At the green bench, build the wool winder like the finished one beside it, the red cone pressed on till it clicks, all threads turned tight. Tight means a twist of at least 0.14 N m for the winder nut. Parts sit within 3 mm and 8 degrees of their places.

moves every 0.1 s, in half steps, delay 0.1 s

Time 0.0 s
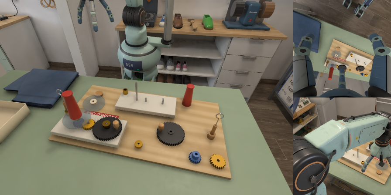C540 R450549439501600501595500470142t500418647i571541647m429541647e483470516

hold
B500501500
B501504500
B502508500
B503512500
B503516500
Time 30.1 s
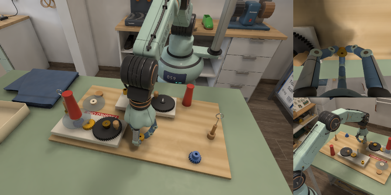C540 R502609335499600500575500434022t500481646i516509647m484509647e529516409

R542464584500438500500t500511495i486492492m515492492
R544468588503438500500t500512494i484491491m516491491
R543470589503436500500t500513494i483490491m517491491
R543474589503436500500
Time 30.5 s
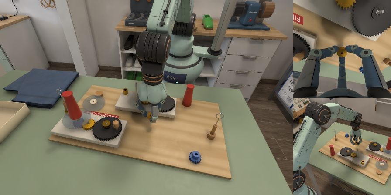C540 R511601353500600499597500474021t500481646i516509646m484509646e535498422

R544478588503436500500
R540484580502438501500
R534492565502442501500
R522502544503456500500
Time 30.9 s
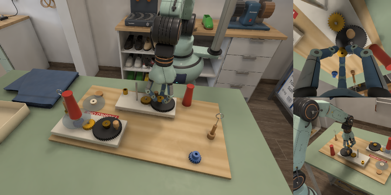C540 R520597371499600499598501521021t500481646i516509646m484510646e541485437

R512510524503474500500
R504508511501488498500
hold
hold
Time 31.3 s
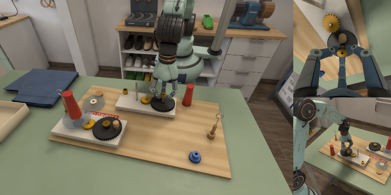C540 R523599376500600500592500538021t500481646i516509646m484510646e542482440

hold
Ri483492491m516489491
hold
hold
R500502500
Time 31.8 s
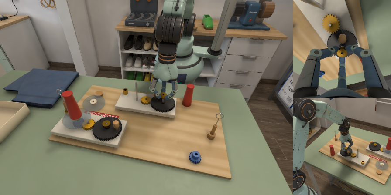C540 R523599376500600500592500538021t500481646i516509646m484509646e542482440

R500506500t500511496i486492493m515492493
R502510501t500509496i488494494m512493494
R502512501
R500512500t500509496
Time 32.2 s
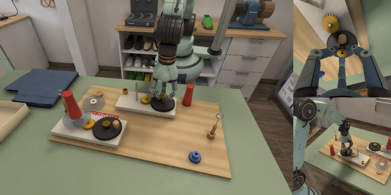C540 R523600376500600500592500538022t500481646i516509647m484509647e542483440

R498510499
R500510500
R500510500
R500506500
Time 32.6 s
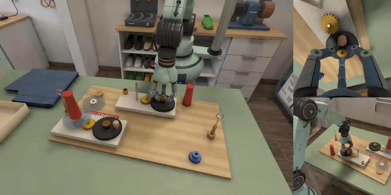C540 R523602376500600500592500538022t500481646i516510647m483509647e542483438

R500502500
Rt500510495i487492493m515493492
Rt500511495i485491492m516492491
R500502500500506500500t500513494i484490491m518491490
R500502500500542500500
